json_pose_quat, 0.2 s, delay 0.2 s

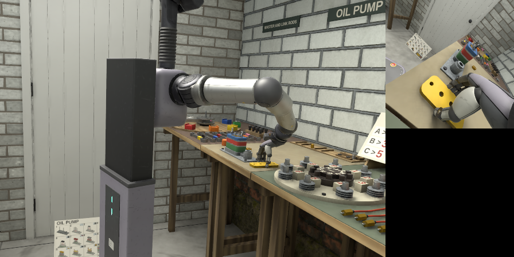R 387 -235 863, -10 4 -99, 32 95 0, 46, tips 13 9 105, 17 68 105, 3 68 105, -10 68 102. Base. Camera -648 -1105 1203, 60 79 -16, 80 -60 6
{"arm": {"position": [0.387, -0.235, 0.863], "rotation": [0.053, -0.160, -0.986, -0.010], "gripper": 0.046, "thumb": [0.013, 0.009, 0.105], "index": [0.017, 0.068, 0.105], "middle": [0.003, 0.068, 0.105], "ring": [-0.010, 0.068, 0.102]}, "base": [0.000, 0.000, 0.000]}

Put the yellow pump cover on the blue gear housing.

{"arm": {"position": [0.389, -0.228, 0.918], "rotation": [0.053, -0.164, -0.985, -0.011], "gripper": 0.031, "thumb": [0.014, 0.039, 0.098], "index": [0.017, 0.050, 0.102], "middle": [0.003, 0.058, 0.103], "ring": [-0.010, 0.065, 0.101]}}
